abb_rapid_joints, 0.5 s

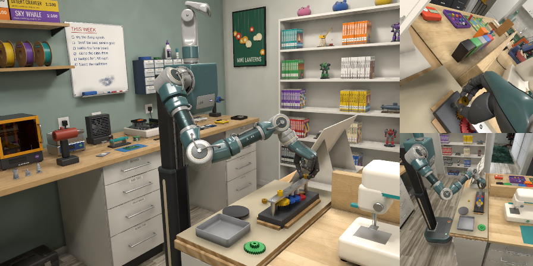R joints 36 17 -47 98 17 -80 35, 563 18 114, -2 -1 -100, 97 25 -2, 12, tips 17 32 124, 24 60 125, 5 59 124, -9 40 60, -21 40 54. Torso joints 840. Base. Camera 991 -1192 550, -60 78 -20, 80 60 -5
MoveAbsJ [35.7,16.6,-47.0,97.9,17.1,-80.2,34.7], vmax, fine, tool0;
g_MoveTo 12.0;
Set_thumb [17.1,32.4,123.6];
Set_index [24.1,59.7,124.7];
Set_middle [5.3,59.2,124.4];
Set_ring [-9.4,40.0,59.5];
Set_little [-21.2,39.9,54.1];
Set_torso [840.2];
Set_base [0.0,0.0,0.0];

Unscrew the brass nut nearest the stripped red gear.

MoveAbsJ [46.9,22.7,-50.7,82.0,68.5,-69.4,-34.5], vmax, fine, tool0;
g_MoveTo 0.0;
Set_thumb [15.7,50.4,117.5];
Set_index [22.4,51.2,121.8];
Set_middle [5.4,50.6,120.3];
Set_ring [-10.3,41.4,56.7];
Set_little [-21.3,41.3,51.1];
Set_base [0.0,0.1,0.0];
